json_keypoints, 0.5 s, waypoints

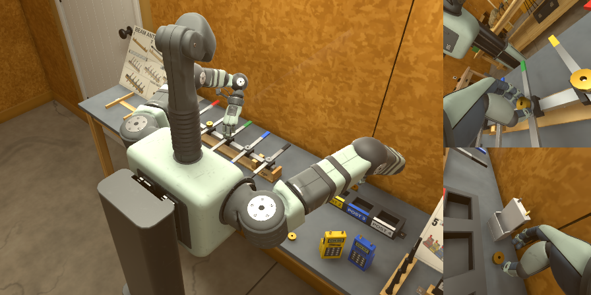R 645 -198 64, -6 8 -99, 76 65 1, 35, tips 12 15 104, 20 63 105, 6 63 105, -9 34 55. L 499 279 89, 0 -1 -100, 90 43 -1, 17, tips 16 -24 104, 20 -56 106, 4 -52 105, -9 -36 47. Base. Camera -374 -527 1031, 55 53 -65, 69 -73 -2
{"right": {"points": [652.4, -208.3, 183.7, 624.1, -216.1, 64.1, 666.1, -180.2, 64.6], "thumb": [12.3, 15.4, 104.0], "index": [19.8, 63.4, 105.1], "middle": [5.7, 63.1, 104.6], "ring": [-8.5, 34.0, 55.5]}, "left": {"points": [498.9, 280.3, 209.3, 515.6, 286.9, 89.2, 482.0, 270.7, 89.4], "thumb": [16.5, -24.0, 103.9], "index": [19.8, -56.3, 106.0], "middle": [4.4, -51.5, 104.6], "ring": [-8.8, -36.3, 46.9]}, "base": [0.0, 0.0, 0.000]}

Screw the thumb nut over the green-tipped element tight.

{"right": {"points": [652.0, -207.4, 183.9, 623.7, -215.2, 64.3, 665.5, -179.4, 64.8], "thumb": [12.4, 15.3, 104.0], "index": [19.8, 63.5, 105.1], "middle": [5.7, 63.5, 104.6], "ring": [-8.6, 34.0, 55.6]}, "left": {"points": [498.4, 281.6, 208.6, 517.5, 285.3, 88.3, 477.1, 276.4, 88.8], "thumb": [14.6, -21.7, 104.0], "index": [19.9, -57.2, 105.9], "middle": [4.8, -54.2, 104.8], "ring": [-8.7, -35.5, 47.3]}}
